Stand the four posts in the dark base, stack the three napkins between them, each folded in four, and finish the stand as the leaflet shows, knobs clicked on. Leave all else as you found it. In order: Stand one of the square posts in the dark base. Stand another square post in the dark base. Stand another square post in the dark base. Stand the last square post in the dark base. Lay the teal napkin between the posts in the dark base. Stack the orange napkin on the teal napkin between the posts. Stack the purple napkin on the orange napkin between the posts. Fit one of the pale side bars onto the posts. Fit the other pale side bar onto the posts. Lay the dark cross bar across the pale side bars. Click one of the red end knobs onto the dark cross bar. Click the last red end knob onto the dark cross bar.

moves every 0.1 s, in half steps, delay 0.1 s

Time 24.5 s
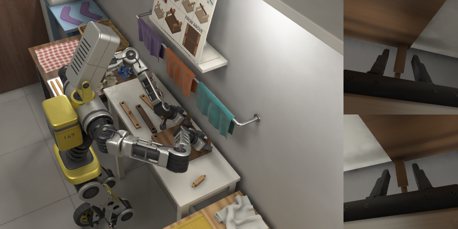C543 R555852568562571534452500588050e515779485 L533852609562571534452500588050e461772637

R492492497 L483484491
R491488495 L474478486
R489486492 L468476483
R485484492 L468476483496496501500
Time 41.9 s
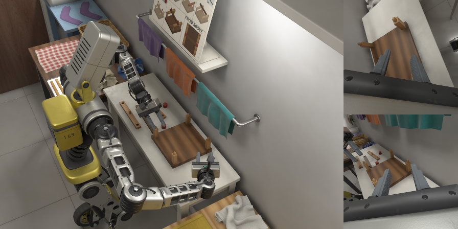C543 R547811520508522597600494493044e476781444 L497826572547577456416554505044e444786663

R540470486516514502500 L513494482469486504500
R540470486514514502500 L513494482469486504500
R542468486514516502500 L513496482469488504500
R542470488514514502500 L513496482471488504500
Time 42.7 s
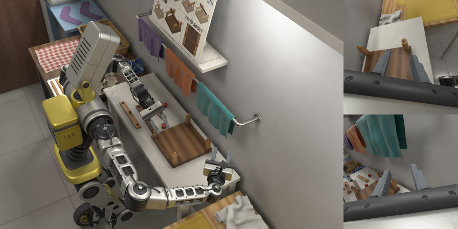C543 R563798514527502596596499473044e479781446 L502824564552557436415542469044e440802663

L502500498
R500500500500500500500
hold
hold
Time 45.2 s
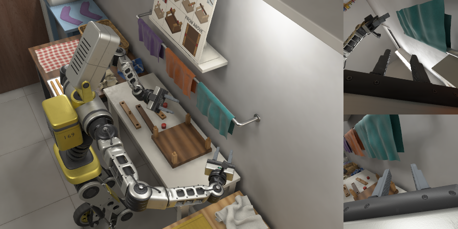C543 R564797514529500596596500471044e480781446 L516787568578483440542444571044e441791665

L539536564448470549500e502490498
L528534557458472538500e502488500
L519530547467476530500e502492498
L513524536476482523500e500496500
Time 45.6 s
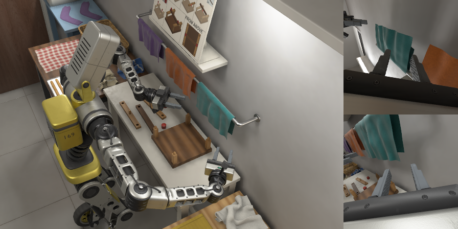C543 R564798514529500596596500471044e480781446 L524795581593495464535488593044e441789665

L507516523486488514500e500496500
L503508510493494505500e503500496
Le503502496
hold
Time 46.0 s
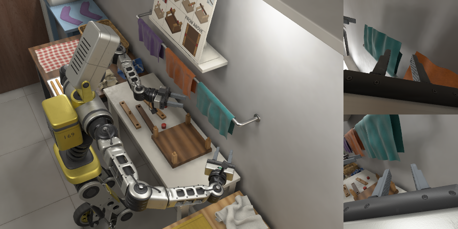C543 R564798514529501596596500471044e480781446 L525798585596500471529500596044e441788665

hold
R500500502 L502498498
R499498510 L509500493
R497498522 L518502486
R497498536 L527504480
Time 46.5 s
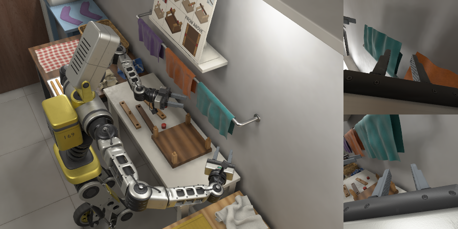C543 R564797515529500596596500471044e480781446 L526798585596500471529500596044e442788665

R498498544 L534504475
R498498544502500500500 L536504477e529498470
R500498542 L535502481
R504500539 L535500485
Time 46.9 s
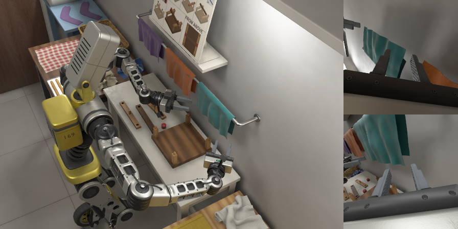C543 R564797523529500596596500471044e482781447 L533798580596500471529500596044e447789659

R507500535 L532500488
R508500527 L528500490
R507498523 L523500493
R506500515 L516500498
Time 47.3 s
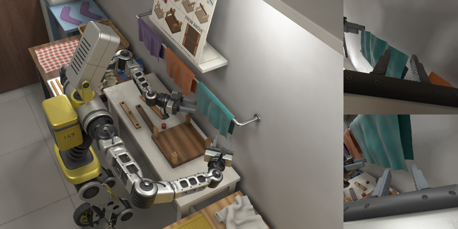C543 R565797531529500596596500471044e485781449 L540798577596500471529500596044e451789654

R505500509 L510500501
R504500503
R502500500
hold
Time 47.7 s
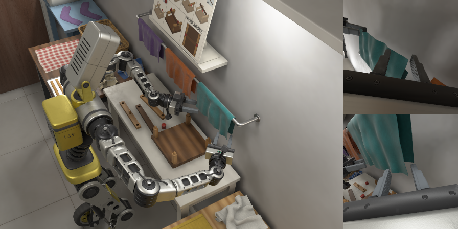C543 R566797533529500596596500471044e487781451 L543798577596500471529500596044e452790653

hold
R500500500500500500460 L500500500500500500460
R500500500500500500460 L500500500500500500460
R500500500500500500467 L500500500500500500470
hold
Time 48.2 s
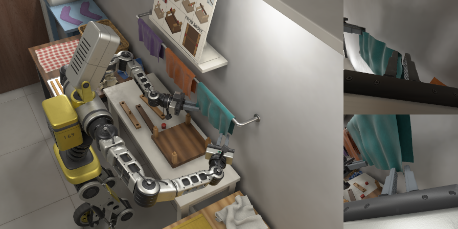C543 R566797533529500596596500471002e487781451 L543798577596500471529500596002e452790653

hold
hold
hold
hold
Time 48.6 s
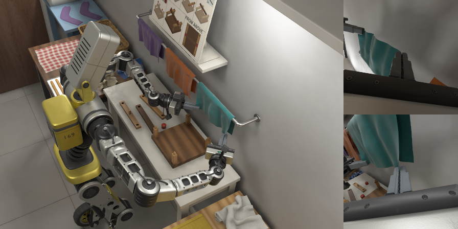C543 R566797533529500596596500471001e487781451 L543798577596500471529500596002e452790653

R494498497497500506500 L494496497497498506500
R487494492494500511500 L487492494494498511500
R478490487492500515500 L479488489492500515500e501464504
R472488486489500519500 L474484486489500519500
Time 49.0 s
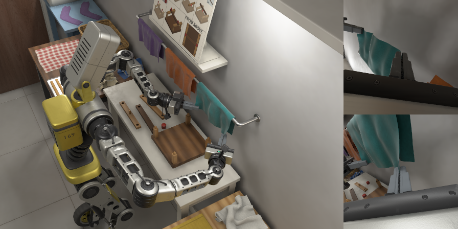C543 R565796532529503596596503471001e485781450 L541798576596503472528503596002e452788653

R468486483486500524500 L470482484486500524500
R466482481484500526500e468504485 L466478481486500528500
R466480481484500528500e473506488 L466476481486500528500
R466478481486500528500e477504491 L466474481486500526500
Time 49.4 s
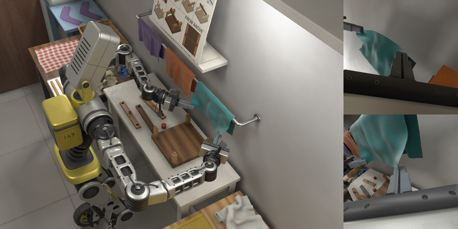C543 R558793529527517595594516470001e478781446 L535794573594517471526517595002e452779654

R468476481486500526500 L468472481486500526500
R468474481486500524500 L468470481486500524500
R468470481488500525500 L468468483487500522500
R468466483489500523500 L468466483489500521500
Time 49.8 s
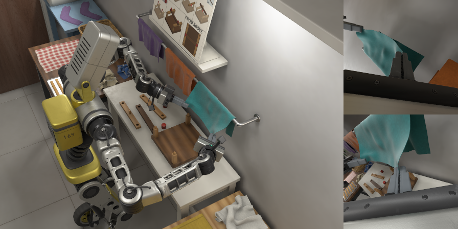C543 R551788525523532592589531467001e474781444 L528788569589532469522531593002e452769653

R470464486489498521500 L470462484489500521500e493456495
R470462484489498521500 L470460484489500521500e491454495
R472458484489500521500 L472458484489500519500
R472456484489500519500 L472458484489500519500
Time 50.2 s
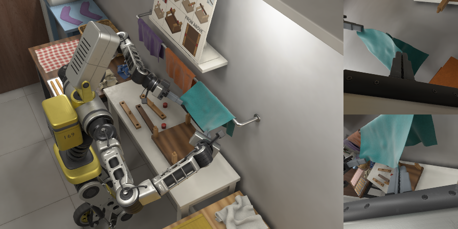C543 R544780521516543589584542465001e473780444 L521779565584543465516542589002e450760652

R472456484491500519500 L472458486489500521500
R472456484491500519500 L472458486489500519500
R472454486491500517500 L472456486490502517500
R473454488492500515500 L474454486492502513500
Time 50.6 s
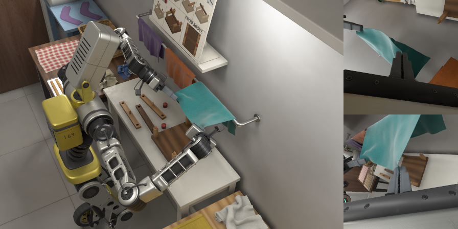C543 R538770517510551586577551461001e476779445 L514770562577551462509551586002e449754650

R473450488 L474450486495500507500e492466487
R474444486497500504500 L472446486e488460486
R472440486 L472440486500500502500
R471440488500498502500 L471438488500500502500
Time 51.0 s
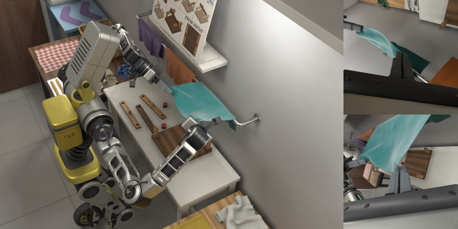C543 R532759514507555583573554458001e480778447 L508759559573554459506554584002e447747648

R473440490 L475444490
R475446490500500502500 L485464494
R484468496 L494486497
R494490499
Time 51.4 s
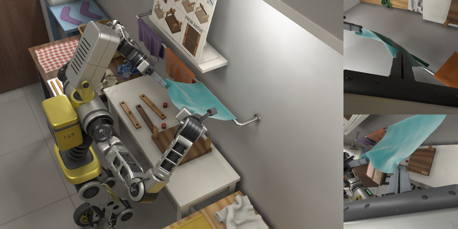C543 R526746512506555583573555459001e485775450 L503748557573555459506554584002e445741645

R500498500
hold
hold
L500500502500500502500
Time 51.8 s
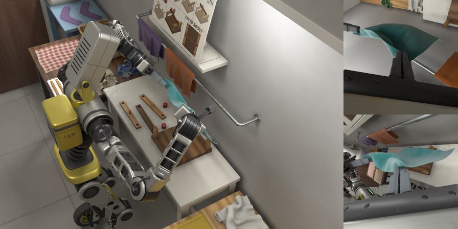C543 R526745512506555583572555458001e486775450 L503748557573555459506554584002e445741645

hold
hold
hold
hold
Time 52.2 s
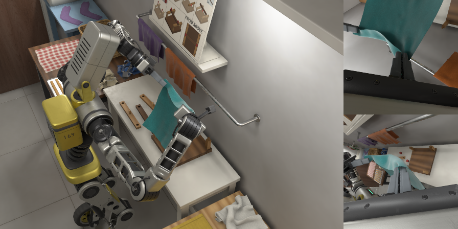C543 R526745512505555583573555459001e486775450 L503748557572556459505555584002e445741645

hold
hold
hold
hold
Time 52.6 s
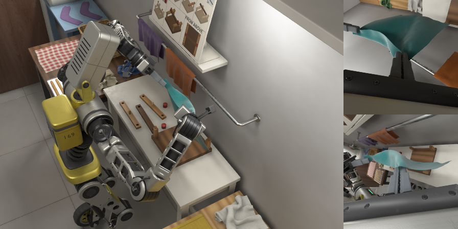C543 R526745512505555583573555459001e486775450 L503748557572556459505555584002e445741645

hold
hold
R499506508500500502500 L499504506
R498514516 L496510514498500502500
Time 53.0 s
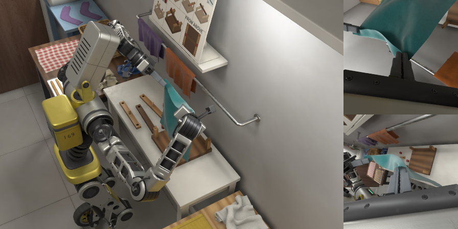C543 R526745512505555583572555459001e486775450 L503748557572556459505555584002e445741645

R499520524497500504500 L493516523495500503500
R498526528497500506500 L492518529495500505500
R497534532497500506500 L491524531497500508500
R497538532497500506500 L493530531497500508500
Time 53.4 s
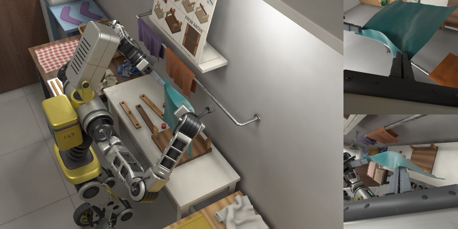C543 R525749516504557582571556458001e485775449 L502751561571556458504557582002e444744650

R498540530497500506500 L494534529497500508500
R498540526497500506500 L496534528497500506500
R499542522 L499536522497500506500
R499542520499500504500 L499538520e489520523
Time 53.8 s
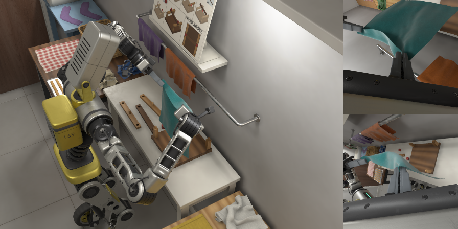C543 R525758523501559581569558457001e483777448 L500758568568559456501559581002e442750657

R501544520499500504500 L499542520499500504500
R501546520497500504500 L499544520497498504500
R501548518497500504500 L499548518
R500548516 L500548516498500502500
